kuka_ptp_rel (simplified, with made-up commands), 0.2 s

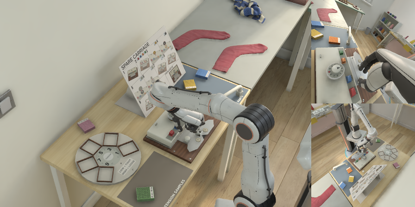R joints 33 7 108 -63 101 105, 353 -349 89, 7 -9 -99, -93 -37 -3, 28, tips 18 43 176, 35 91 178, 10 93 178, -14 59 82, -32 57 75. Torso joints 331. Base. Camera 277 847 1391, 12 -71 -70, -98 -19 1

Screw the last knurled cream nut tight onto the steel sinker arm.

PTP_REL {A1 -0.03, A2 -3.52, A3 1.33, A4 -1.51, A5 -6.04, A6 1.21}
GRIP(31.7)
SET_thumb({thumb_x 1.1, thumb_y -0.2, thumb_z 0.1})
SET_ring({ring_x -0.6, ring_y -1.0, ring_z 3.1})
SET_little({little_x 1.1, little_y -0.9, little_z 4.6})
